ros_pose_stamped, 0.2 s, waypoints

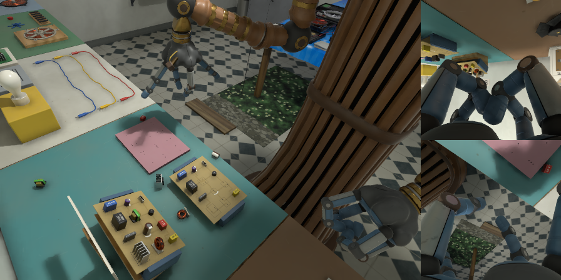R 402 -372 154, 0 0 -100, -3 -100 0, 32, tips 0 -26 179, 143 0 161, 0 26 179, -146 0 158. L 394 272 135, 73 -26 -63, -18 82 -54, 0, tips 0 4 97, 6 -5 110, 0 -13 126, -9 4 120. Base. Camera 753 308 652, -42 -57 -70, -84 54 6
right_pose: {position: {x: 0.4019, y: -0.3723, z: 0.1536}, orientation: {x: 1.000, y: -0.014, z: 0.001, w: 0.001}}
right_gripper: {position: 0.0323}
right_thumb: {thumb_x: 0.0000, thumb_y: -0.0258, thumb_z: 0.1788}
right_index: {index_x: 0.1426, index_y: -0.0002, index_z: 0.1606}
right_middle: {middle_x: 0.0001, middle_y: 0.0261, middle_z: 0.1791}
right_ring: {ring_x: -0.1457, ring_y: 0.0002, ring_z: 0.1579}
left_pose: {position: {x: 0.3945, y: 0.2721, z: 0.1355}, orientation: {x: -0.195, y: 0.882, z: -0.228, w: 0.364}}
left_gripper: {position: 0.0000}
left_thumb: {thumb_x: 0.0000, thumb_y: 0.0044, thumb_z: 0.0974}
left_index: {index_x: 0.0057, index_y: -0.0045, index_z: 0.1096}
left_middle: {middle_x: 0.0004, middle_y: -0.0127, middle_z: 0.1264}
left_ring: {ring_x: -0.0091, ring_y: 0.0036, ring_z: 0.1203}
base: {forward: 0.0000, left: 0.0000, turn_left: 0.000}

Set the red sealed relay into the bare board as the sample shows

right_pose: {position: {x: 0.4264, y: -0.3844, z: 0.1542}, orientation: {x: 0.994, y: -0.111, z: -0.001, w: -0.002}}
right_gripper: {position: 0.0312}
right_thumb: {thumb_x: 0.0000, thumb_y: -0.0254, thumb_z: 0.1789}
right_index: {index_x: 0.1456, index_y: -0.0002, index_z: 0.1577}
right_middle: {middle_x: 0.0002, middle_y: 0.0257, middle_z: 0.1792}
right_ring: {ring_x: -0.1458, ring_y: 0.0002, ring_z: 0.1581}
left_pose: {position: {x: 0.3946, y: 0.2719, z: 0.1354}, orientation: {x: -0.195, y: 0.882, z: -0.228, w: 0.363}}
left_thumb: {thumb_x: 0.0000, thumb_y: 0.0090, thumb_z: 0.1631}
left_index: {index_x: 0.0102, index_y: -0.0005, index_z: 0.0266}
left_middle: {middle_x: 0.0004, middle_y: -0.0092, middle_z: 0.0259}
left_ring: {ring_x: -0.0131, ring_y: -0.0024, ring_z: 0.0244}
base: {forward: 0.0000, left: 0.0001, turn_left: 0.000}
